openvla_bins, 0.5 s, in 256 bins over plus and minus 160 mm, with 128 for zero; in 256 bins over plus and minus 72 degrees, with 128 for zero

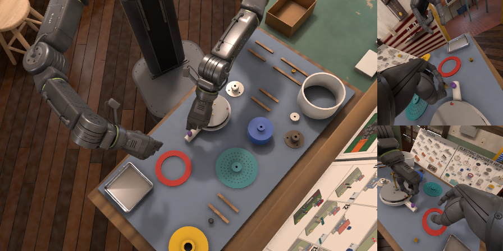R -99 43 932, 28 2 96, 87 41 -26, 16, tips 13 20 105, 13 59 106, 5 36 62, -8 34 55, -18 33 50. L 15 -5 1029, -6 41 91, 34 -85 41, 0, tips 14 -30 90, 17 -42 91, 5 -37 53, -8 -34 48, -18 -34 44. Base. Camera 1904, -11 -37 -92

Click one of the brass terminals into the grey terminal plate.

128 128 128 128 128 128 49 128 128 128 128 128 128 128 128 128 128 128 128 128 128 128 180 114 125 131 139 157 1 128 128 128 128 128 128 128 127 127 127 127 127 128 128 128 128 128 128
